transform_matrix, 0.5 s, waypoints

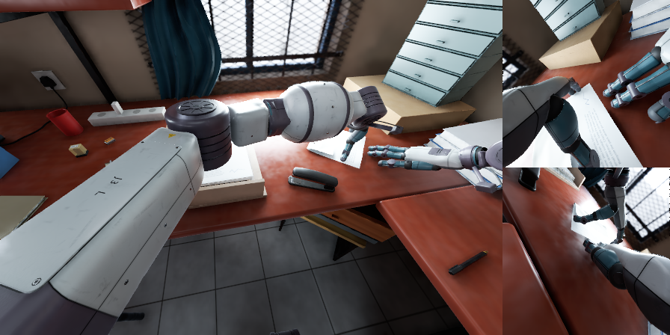R 538 -618 -23, 13 -12 -98, 88 47 6, 36, tips 73 128 92, 37 178 119, 6 190 125. L 696 -496 -1, 1 -1 -100, -72 70 -2, 119, tips 21 42 132, 30 -154 136, 5 -157 135. Camera 256 -13 458, 65 -11 -75, -17 -98 0
right matrix: -0.455 0.880 0.134 0.538 0.874 0.470 -0.122 -0.618 -0.171 0.062 -0.983 -0.023; gripper: 0.036; thumb: 0.073 0.128 0.092; index: 0.037 0.178 0.119; middle: 0.006 0.190 0.125
left matrix: -0.695 -0.719 0.010 0.696 -0.719 0.695 -0.012 -0.496 0.002 -0.015 -1.000 -0.001; gripper: 0.119; thumb: 0.021 0.042 0.132; index: 0.030 -0.154 0.136; middle: 0.005 -0.157 0.135

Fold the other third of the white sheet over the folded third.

right matrix: -0.462 0.879 0.120 0.537 0.870 0.475 -0.129 -0.619 -0.170 0.044 -0.984 -0.026; gripper: 0.034; index: 0.038 0.175 0.122; middle: 0.007 0.189 0.126
left matrix: -0.695 -0.719 0.010 0.697 -0.719 0.695 -0.013 -0.496 0.002 -0.016 -1.000 -0.003; thumb: 0.021 0.033 0.140; index: 0.030 -0.148 0.141; middle: 0.006 -0.148 0.142
